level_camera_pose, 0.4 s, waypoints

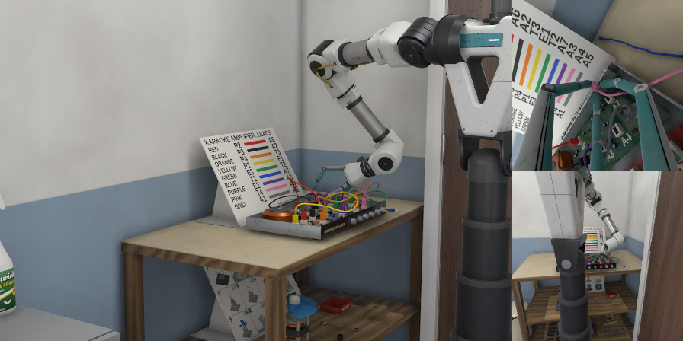R 195 447 2471, -74 47 48, 40 88 -26, 18, tips 0 -19 200, 13 4 198, -13 5 198. Base. Camera 1345, 0 15 99, 100 0 0
R549612868426547548540588474018t500500500i500500500m500500500 B500500500

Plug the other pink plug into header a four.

R549612868427548548540588474014t500502499i497502501m503501501
